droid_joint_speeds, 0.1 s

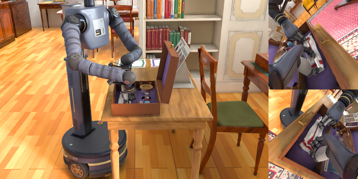R joints 51 43 -58 63 93 -90 -109, 518 -323 27, 6 -11 -99, -50 86 -12, 9, tips 16 40 122, 24 72 125, 6 56 124, -10 41 60, -21 40 54. L joints 38 3 -73 91 27 -63 18, 411 -170 23, 1 -1 -100, -50 86 -1, 46, tips 15 -17 124, 24 -76 125, 6 -78 125, -10 -41 66, -21 -39 60. Torso joints 701. Base. Camera 1270 -1564 742, -45 80 -39, 87 49 -2

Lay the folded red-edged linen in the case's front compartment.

[0.01, -0.01, 0.00, -0.04, 0.00, -0.01, -0.03, 0.95, 0.000, 0.010, 0.001, 0.001, -0.010, 0.001, 0.000, -0.010, 0.001, 0.000, 0.000, 0.000, -0.004, 0.011, -0.014, 0.00, 0.00, 0.00, 0.00, 0.00, 0.00, 0.00, 0.55, 0.000, 0.000, 0.000, 0.000, 0.000, 0.000, 0.000, 0.014, 0.000, 0.000, 0.000, 0.000, 0.000, 0.000, 0.000, 0.000, 0.000, 0.000, 0.00]
